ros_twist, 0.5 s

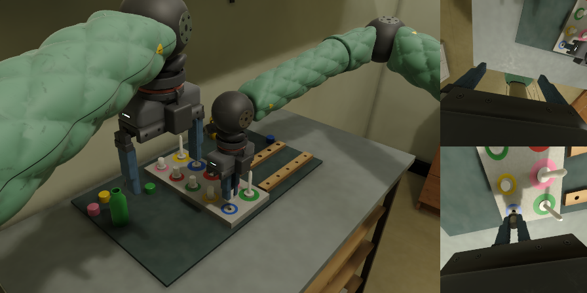R 668 0 78, 0 0 -100, -1 -100 0, 14. L 596 239 302, 0 0 -100, 0 -100 0, 110. Base. Camera 236 523 610, 57 -64 -51, -74 -67 1

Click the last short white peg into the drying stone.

right_twist: {linear: {x: 0.002, y: 0.000, z: -0.004}, angular: {x: 0.00, y: 0.00, z: 0.00}}
right_gripper: {position: 0.000}
left_twist: {linear: {x: 0.000, y: 0.000, z: 0.000}, angular: {x: 0.00, y: 0.00, z: 0.00}}
left_gripper: {position: 0.110}
cmd_vel: {linear: {x: 0.000, y: 0.000}, angular: {z: 0.000}}
